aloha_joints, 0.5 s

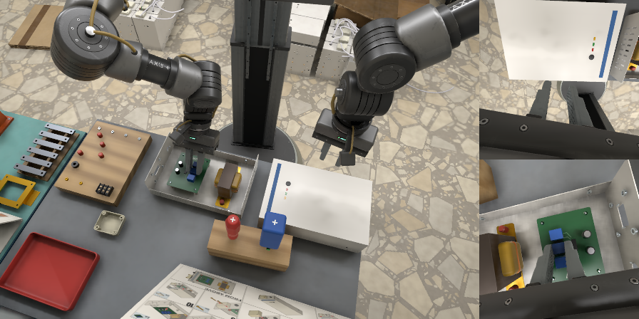R joints 78 6 -127 110 -70 -49 28, 450 -129 44, 46 -7 -88, -16 -99 0, 18. L joints 107 25 -127 116 -57 1 -22, 460 206 193, 0 0 -100, -32 -95 0, 26. Torso joints 887. Base. Camera 844 47 794, -50 -6 -86, -13 99 0
[1.862, 0.437, -2.222, 2.031, -0.988, 0.021, -0.390, 0.23, 1.363, 0.110, -2.218, 1.917, -1.230, -0.858, 0.486, 0.17, 0.887, 0.000, 0.000, 0.000]

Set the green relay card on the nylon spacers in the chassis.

[1.861, 0.437, -2.222, 2.030, -0.988, 0.022, -0.391, 0.23, 1.348, 0.113, -2.222, 1.897, -1.208, -0.867, 0.458, 0.00, 0.887, 0.000, 0.000, 0.000]
